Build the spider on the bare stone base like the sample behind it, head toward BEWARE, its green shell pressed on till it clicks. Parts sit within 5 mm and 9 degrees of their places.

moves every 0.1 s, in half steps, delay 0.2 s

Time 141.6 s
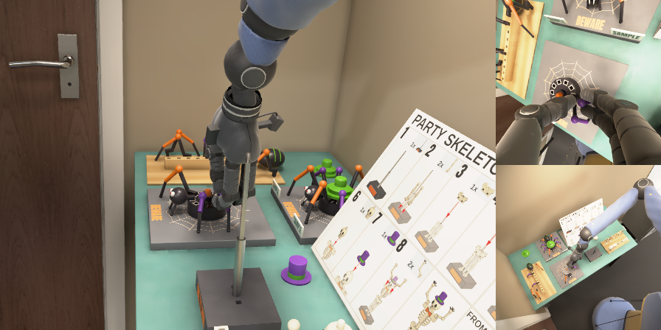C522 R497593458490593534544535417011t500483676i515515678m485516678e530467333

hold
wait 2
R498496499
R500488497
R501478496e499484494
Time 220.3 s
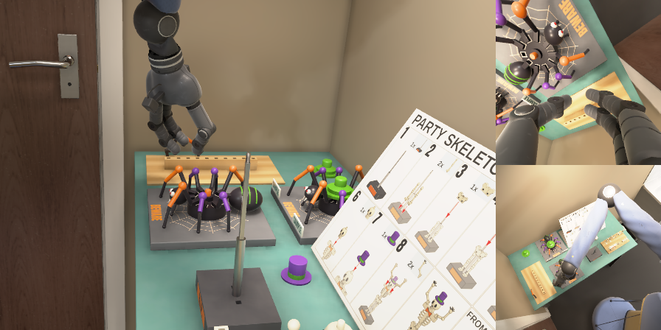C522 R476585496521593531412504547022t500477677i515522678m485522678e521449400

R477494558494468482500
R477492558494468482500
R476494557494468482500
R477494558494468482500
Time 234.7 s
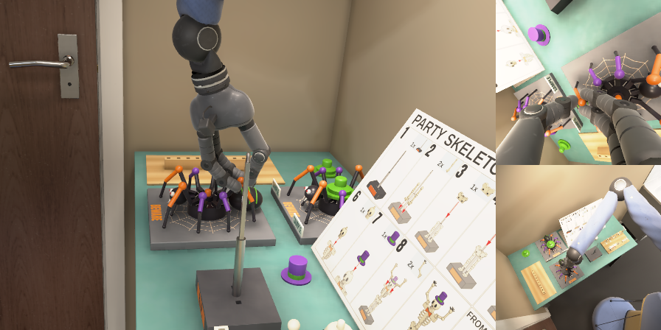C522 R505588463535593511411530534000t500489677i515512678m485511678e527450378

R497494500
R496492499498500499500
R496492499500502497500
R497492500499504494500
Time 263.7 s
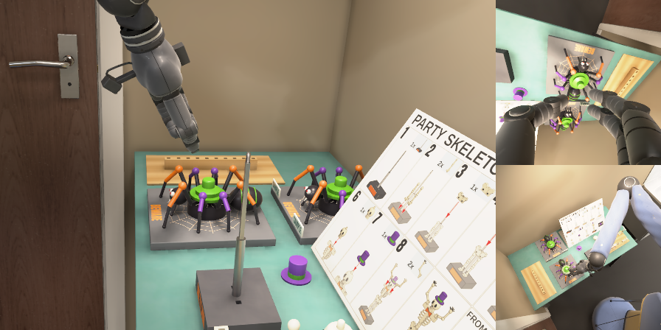C522 R479567457533588535461479590034t500471676i515528678m485527678e530455364

hold
hold
hold
hold
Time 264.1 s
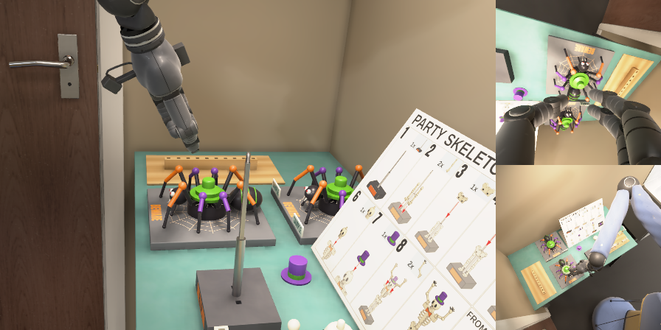C522 R479567457533588535461479590034t500471676i515528678m485527678e530455364

done
